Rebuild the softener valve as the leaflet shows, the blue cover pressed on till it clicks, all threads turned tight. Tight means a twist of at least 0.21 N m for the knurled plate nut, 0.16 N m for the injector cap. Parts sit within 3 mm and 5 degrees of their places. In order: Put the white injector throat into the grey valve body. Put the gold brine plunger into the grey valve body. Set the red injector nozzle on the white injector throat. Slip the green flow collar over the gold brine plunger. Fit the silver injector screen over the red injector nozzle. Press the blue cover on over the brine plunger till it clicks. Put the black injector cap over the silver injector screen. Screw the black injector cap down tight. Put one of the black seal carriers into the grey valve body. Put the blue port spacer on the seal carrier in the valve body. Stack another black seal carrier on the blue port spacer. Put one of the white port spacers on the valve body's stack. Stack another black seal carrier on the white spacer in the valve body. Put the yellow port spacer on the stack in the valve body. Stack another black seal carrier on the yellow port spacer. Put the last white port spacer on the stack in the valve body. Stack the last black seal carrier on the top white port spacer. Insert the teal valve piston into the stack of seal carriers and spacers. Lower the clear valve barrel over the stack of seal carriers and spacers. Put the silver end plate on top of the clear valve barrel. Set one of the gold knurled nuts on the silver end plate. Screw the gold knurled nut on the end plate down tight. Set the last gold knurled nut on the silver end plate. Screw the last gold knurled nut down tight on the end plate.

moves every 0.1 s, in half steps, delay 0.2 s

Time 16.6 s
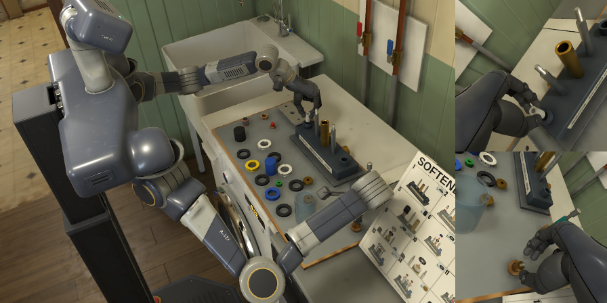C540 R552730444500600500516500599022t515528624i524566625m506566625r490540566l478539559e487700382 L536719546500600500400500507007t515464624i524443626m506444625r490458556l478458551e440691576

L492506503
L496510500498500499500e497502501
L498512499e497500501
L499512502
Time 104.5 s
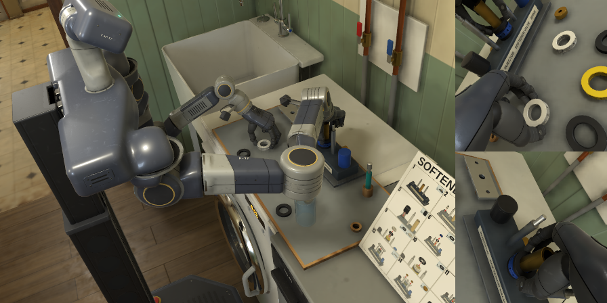C540 R545724521500600499548501587040t515518624i524573625m506573625r490542559l478541553e515666422 L498741542500600500405500532041t515483625i524426626m506426626r490460566l478461560e407727549

R496494498t500497500i500503500m500504500 L497498501t501488498i499505499m500503498r500500497l501500497
R497474496t500496500i500504500m500504500 L498478499m500504499
R498452499t500498500i500505500m500504500r500500502l500500501 L498452499t501491499r500500497
R498426499t501500500i500503500m500502500l500499503 L499426497t500493499r500500497l501500498
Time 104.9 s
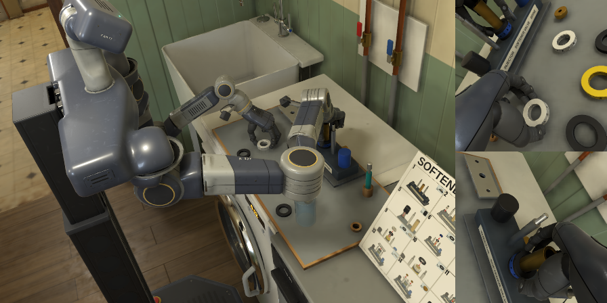C540 R545723521500600499548501587045t515515624i524575625m506576625r490542559l479540554e515667422 L498741542500600500405500532040t515481624i524426625m506427625r490460564l479461558e407727549

R496412495500498500500t500501500l500499504e503454499 L505410496t500494500i500504500m500503500l501500498e547462562
R487422482500492500500t500501500r500500502l500499504 L522408489r500500497l500500498e563450566
R473448466500486500500i500501500m500501500l500500502 L540416480r500499498l500499498
R458482442500478500500r500500502l500500502 L559432469t501493499
